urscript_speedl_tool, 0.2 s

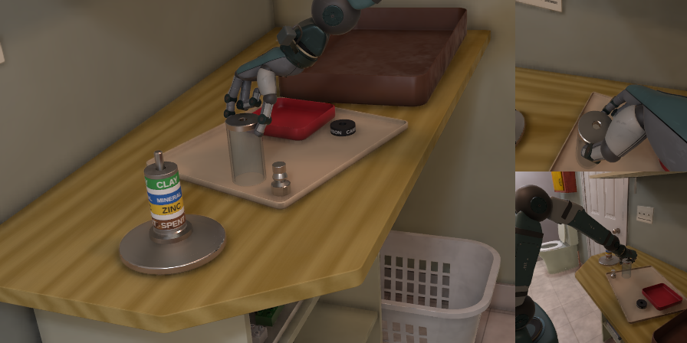R -67 461 1188, -35 88 -33, -70 0 72, 35, tips 14 12 124, 15 78 125, 6 45 63. Base. Camera 565, -4 42 91, 100 10 0

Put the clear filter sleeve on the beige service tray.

speedl(in_tool([0.000, 0.000, 0.000, 0.00, 0.00, 0.00]), a=5)
rq_move(199)
set_thumb([-0.004, -0.067, 0.007])
set_index([-0.009, 0.067, 0.010])
set_middle([0.000, 0.000, 0.000])
set_base([0.000, 0.000, 0.00])
